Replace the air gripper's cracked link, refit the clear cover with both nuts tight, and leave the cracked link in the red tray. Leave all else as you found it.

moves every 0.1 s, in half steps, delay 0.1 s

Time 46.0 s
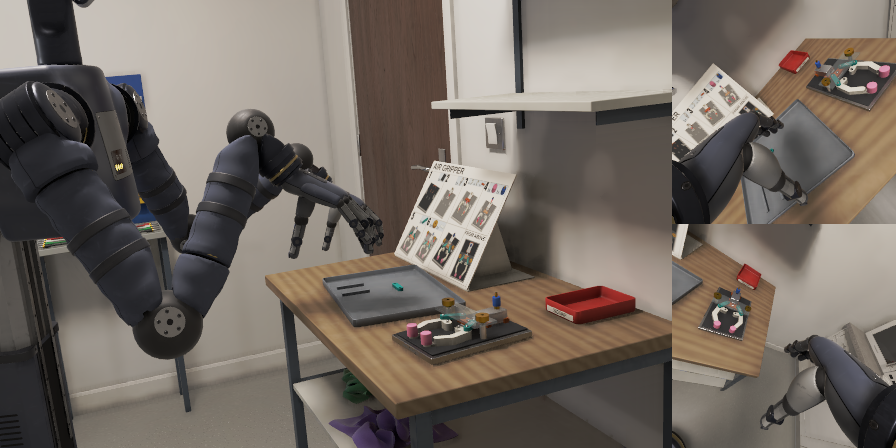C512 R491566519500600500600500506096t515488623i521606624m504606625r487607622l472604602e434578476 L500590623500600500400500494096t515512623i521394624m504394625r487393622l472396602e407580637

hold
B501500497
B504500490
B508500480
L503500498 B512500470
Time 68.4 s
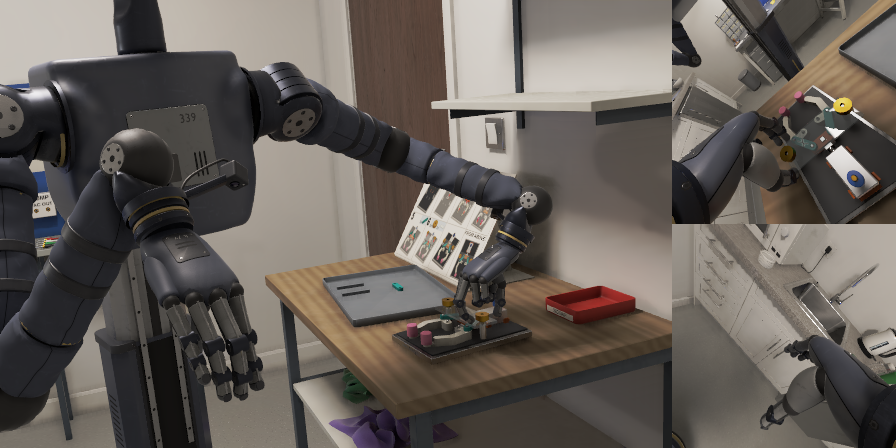C512 R466566410500600500561500420096t515488623i521606624m504606625r487607622l472604602e398578433 L559614561500600500598500518042t515482624i524425626m506425625r490460566l478461559e523538604

L498502501500566500500t500495500i500505500m500505500
L498500501500546500500t500496500i500505500m500505500
L500500500500526500500t500496500i500505500m500505500
Lt500495500i500505500m500505500
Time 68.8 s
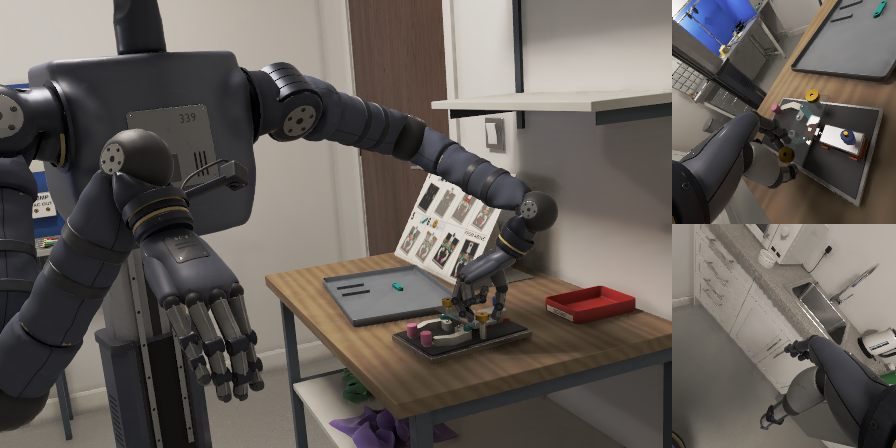C512 R465566410500600500561500420096t515488623i521606624m504606625r487607622l472604602e398578433 L559614562500600500597500475029t515476625i524432626m506432625r490460566l478461559e532532600

Lt500495500i500506500m500505500
Lt500495500i500506500m500505500
Lt500495500i500506500m500501500
L500500500500498500500t500498499i500501499m500502499
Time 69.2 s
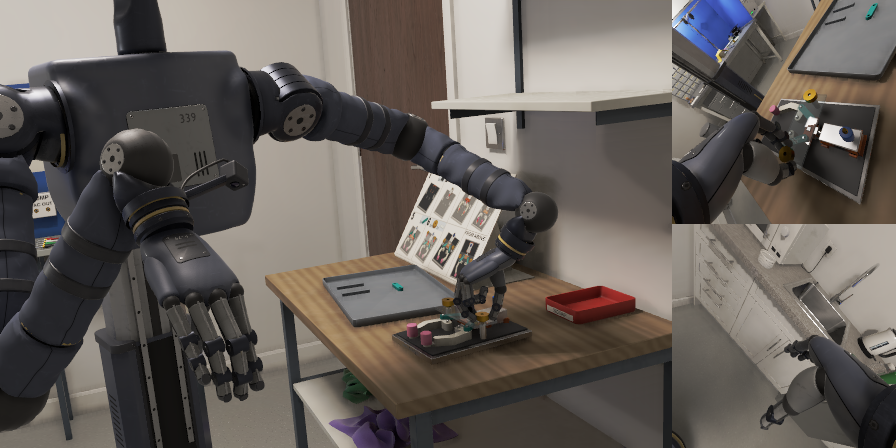C512 R465566410500600500561500420096t515488623i521606624m504606625r487607622l472604602e398578433 L559615562500600500596500473020t515472625i524438626m506436626r490460566l478461559e532532599

L500500500500486500500t501492498i499504499m500505498r500500499l501500499
L500500500500472500500t501486496i499506498m500508497r500500497l501500497
L500500500500452500500
L500498500500434500500t502487496i499507498m500508497r500500497l501500497
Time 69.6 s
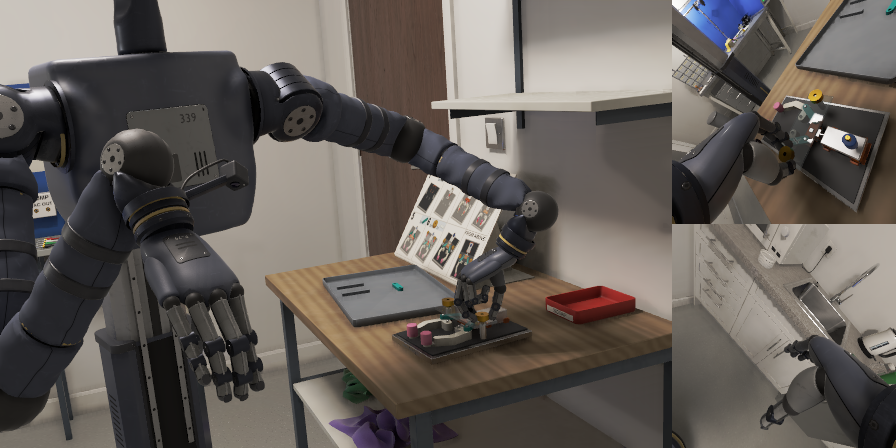C512 R466566410500600500561500420096t515488623i521606624m504606625r487607622l472604602e398578433 L559615562500600500599500487017t515470624i524439626m506436626r490460564l479461557e531533600

L500498500500416500500m500509497r500500497
L502500499500400500500l500499498e435532532
L502500499499394498500r500500497l500500498
L502498499499394498500t501486496i498508497m499510496l500500498
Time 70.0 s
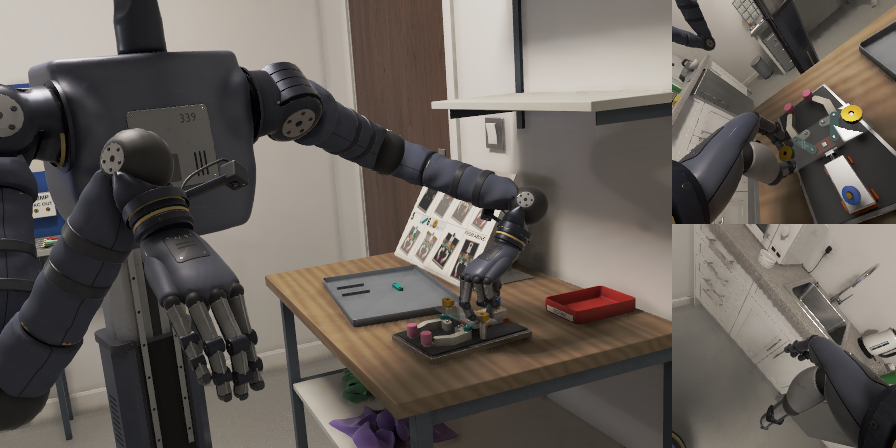C512 R465566410500600500561500420096t515488623i521606624m504606625r487607622l472604602e398578433 L558615562500600500580500560017t516469624i524438626m507436626r490460560l479460554e516541608

L502498499500392500500t501484496i498510497m499511496r500499497l500499498
L502500499500392500500t501482494i498510496m499512495l500499498
L504498499501394497500e387546508
L504498499501394497500r500499499l500499499
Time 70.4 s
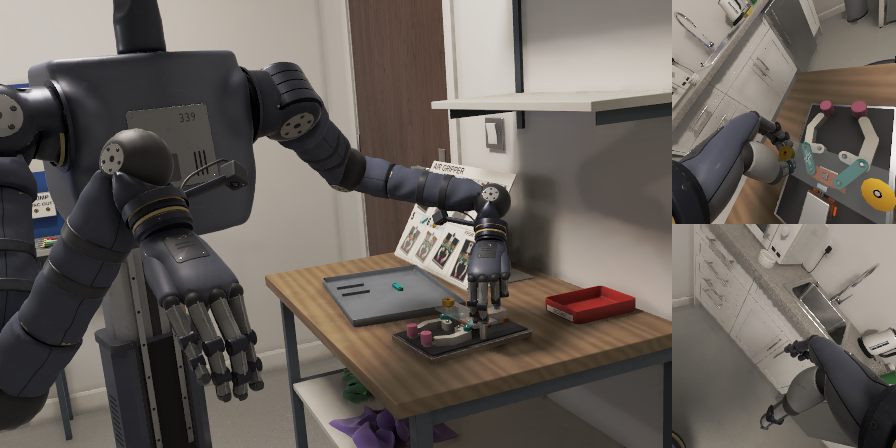C512 R465566410500600500561500420096t515488623i521606624m504606625r487607622l472604602e398578433 L558615562500600500513500599016t516469624i524438625m507436626r490459557l478459552e494550612

L504500499501392497500t501483494
L504500499500392500500
L504498499499392498500r500499499e407536473
L504498502501394497500e411558447
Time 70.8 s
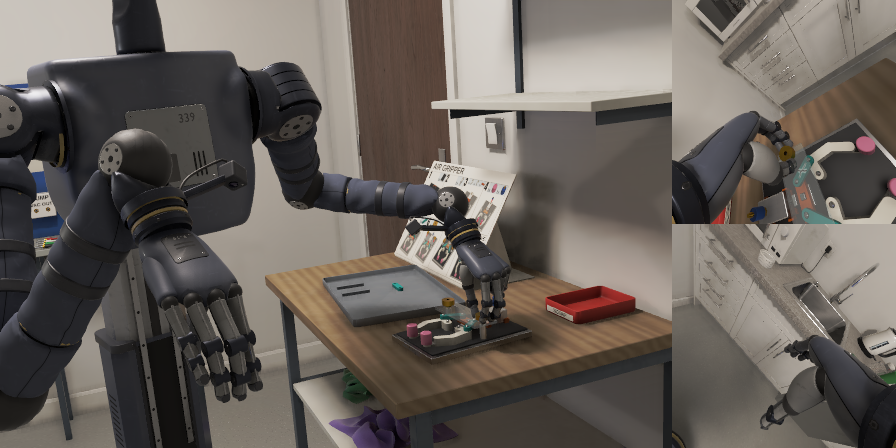C512 R465566409500600500560500420096t515488623i521606624m504606625r487607622l472604602e398578433 L558615561499600500445500584017t517469624i524438625m507437626r490459557l478459551e477554611

L504498502502398499500
L504498502502400499500
L504498502502398499500e463574402
L503498501503394501500t498482494i498510497m499510496r499499499e492552428
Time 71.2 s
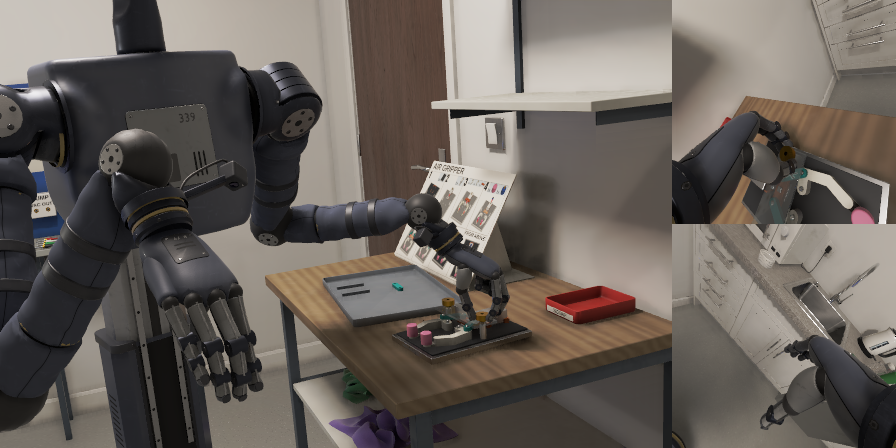C512 R465566409500600500560500420096t515488623i521606624m504606625r487607622l472604602e398578433 L558615561499600499402500522017t517470624i524439625m507438625r490458556l478458551e460569596

L503498501503394501500e522536454
L502498503502392499500e550530471
L502498503500392500500e575524483
L502498503501392502500e585528465
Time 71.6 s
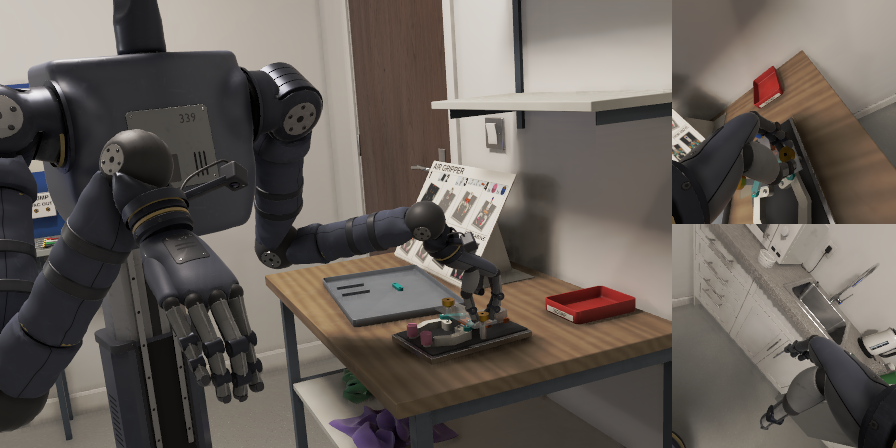C512 R465566409500600500560500420096t515488623i521606624m504606625r487607622l472604602e398578433 L558615561500600499416500445016t516470624i524440625m506438625r490457556l478458551e463578584

L502498506503392501500e578540423
L501498504501392502500i499507498m500508496
L502496503501404502500e556542358
L502498503501418502500e542530327
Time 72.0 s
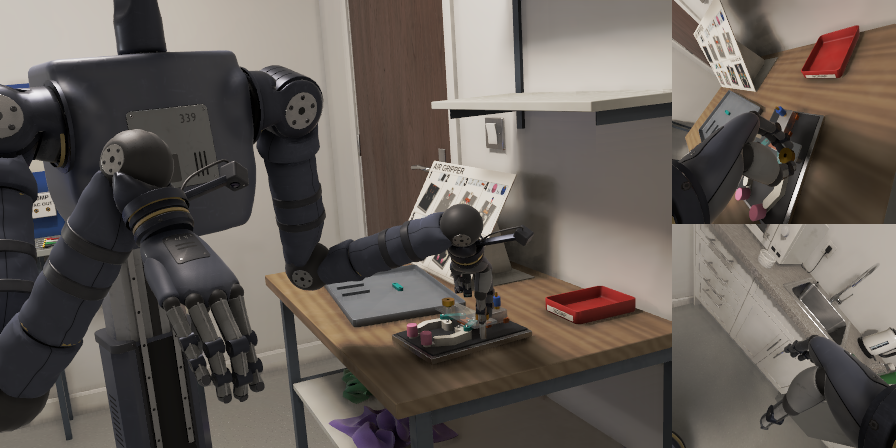C512 R466566409500600500561500420096t515488623i521606624m504606625r487607622l472604602e398578433 L559615562501600499481499402017t514472624i524442625m506439625r490457556l478458551e479586569

L498498501501436502500t503479494i499504499e535512344
L498498501501454502500t504482495i499503499m499507497e533498388
L498500501501470502500t501493499i499502500m500503499e525494433
L498500501501482502500t499501500i500500499m500501500e516494460
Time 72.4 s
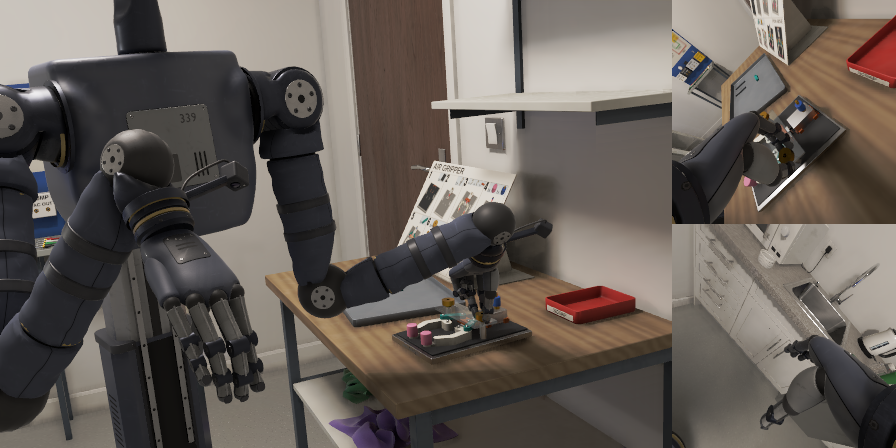C512 R466566409500600500561500420096t515488623i521606624m504606625r487607622l472604602e398578433 L559615562501600500524499403017t513471624i524442625m506438625r490457556l478458551e486590538

L498498501500498500500t499502500i500499500m500499500e502496474
L500498500500516500500t500503500i500497500m500497500e488502493
L499496498500538500500t500503500i500496500m500496500e470508530
L499496498500558500500t501509499i500487500m500490500r500501504l500501502e452510564
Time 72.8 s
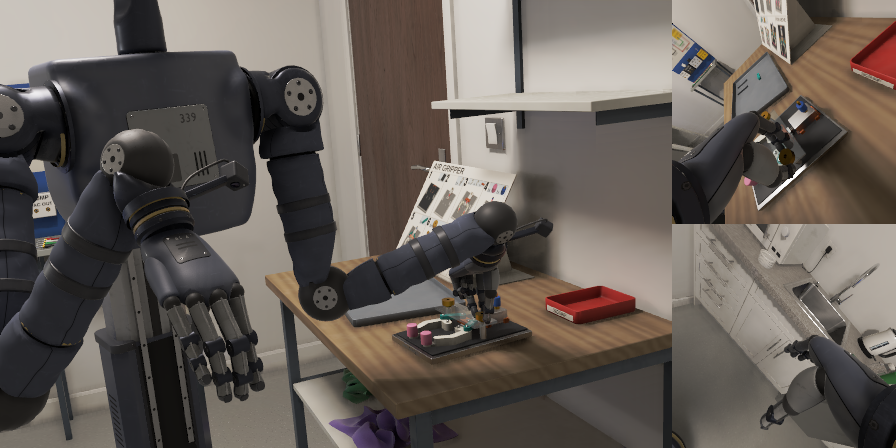C512 R466566410500600500561500420096t515488623i521606624m504606625r487607622l472604602e398578433 L559614562500600500520500402023t512475625i524440625m506436625r490457556l478458551e487589533

L500498500500580500500t502509500i500485501m500488500l501502505e435504597
L500500500500598500500t502506500r500502507l500501504e424496616
L500500500500608500500t502502500i500494500
L499500498500610500500t501500500r500499503l500500502e425468625
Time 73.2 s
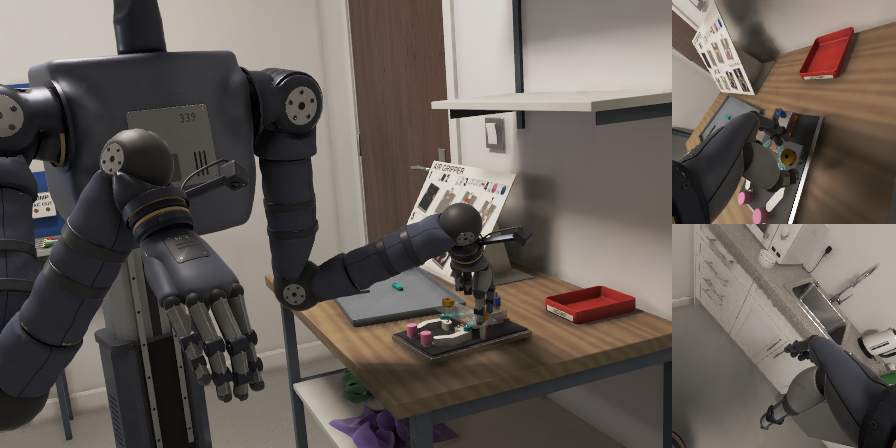C512 R465566410500600500561500420096t515488623i521606624m504606625r487607622l472604602e398578433 L559614562500600501449500414045t514484625i524424626m506423625r490460563l478460556e470589558

L499498498499610498500r500500502
L499498498497610499500r500500502
L500500500497610499500l501500502e475416649
L500500500497610499500r500500502e498400646
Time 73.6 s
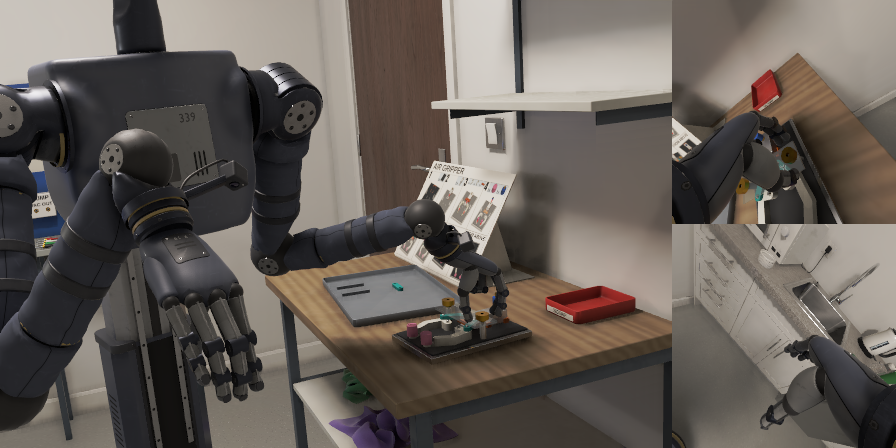C512 R465566410500600500561500420096t515488623i521606624m504606625r487607622l472604602e398578433 L558614562499600501405500469046t515484625i524423625m506423625r490459565l478460557e462580579

L500498500497608499500
L502498499499606498500l500501501e553370628
L503498501497596499500
L501498502497584499500e586378577
